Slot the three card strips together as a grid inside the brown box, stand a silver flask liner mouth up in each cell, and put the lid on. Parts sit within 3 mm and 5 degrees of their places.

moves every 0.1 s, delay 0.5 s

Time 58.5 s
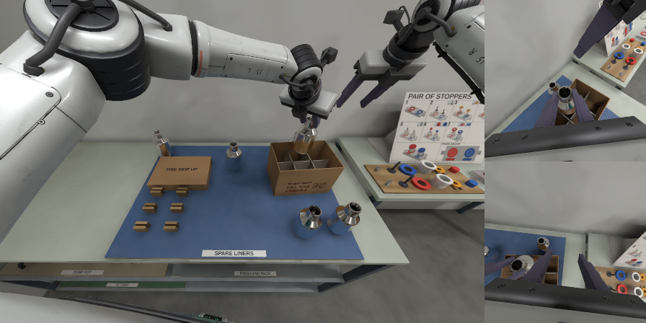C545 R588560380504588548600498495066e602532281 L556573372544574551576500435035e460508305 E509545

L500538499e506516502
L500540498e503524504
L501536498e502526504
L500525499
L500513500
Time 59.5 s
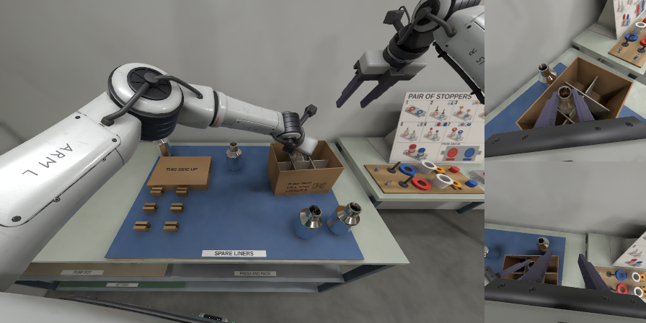C545 R588560380504588548600498495066e602532281 L556606372544574551576500435035e464526308 E509545

hold
hold
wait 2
L500494500
L500483500
R496504503501501500500 L499471495500502500500
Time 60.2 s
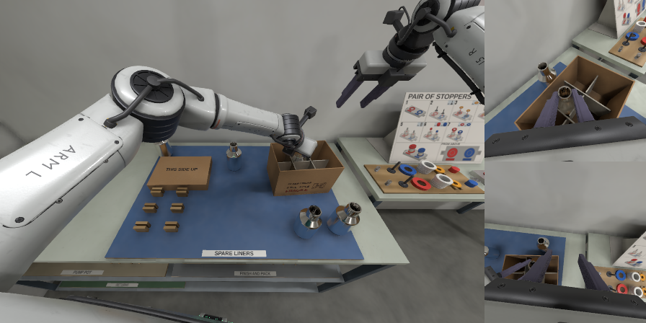C545 R588561380504588548600498495066e602532281 L557606373544574551576500435035e465527308 E509545

R488513509503502500500 L498463485500505501500
R479523515505503500500 L498468473499509501524
R473531521507503500500 L497482461498514502500
R470535524508504499500 L497494453498517503500e478483500
R468536524508504499500 L497499451499518503500e481486499
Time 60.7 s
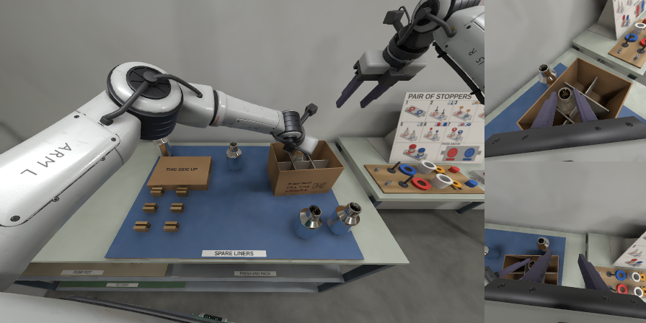C545 R588561380504588548600498495066e602532281 L557603372544574551576500435042e464525308 E509545

R468536524508504500500 L496500450498517502500e482490500
R469536524509505500500 L496500450498517502500
R475532520508504500500 L496500450498518503500
R484527513505502500500 L496501450498518503500
R493518506 L496500450498517503500
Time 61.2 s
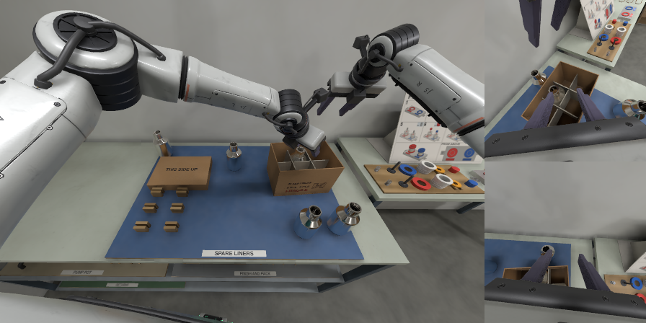C545 R577574389507583556599498489066e597540284 L555590356551576540561501421066e453512308 E509545

R497508502 L495500450498517503500
L496499457499515502500
L496500468499511502500e496500500
L498501480499507501500e499498499
hold
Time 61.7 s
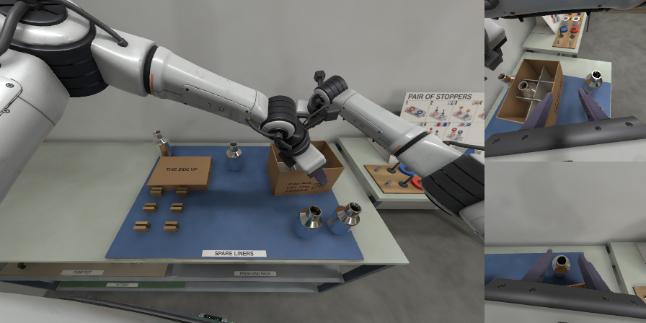C545 R562592400512575565598500482066e586550288 L553590328557579520532501405066e444509308 E509545

L500500498499501500500
hold
hold
R501508500
R500516500
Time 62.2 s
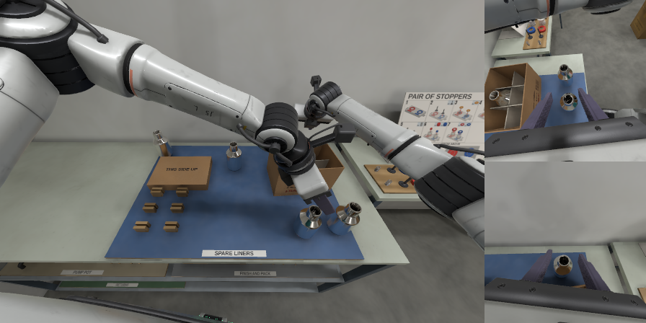C545 R562594401512574566598500482066e585551289 L551589308558582505508501400066e442508308 E509545

R499522500
R499523500
R500521499
R500516499
R500509500
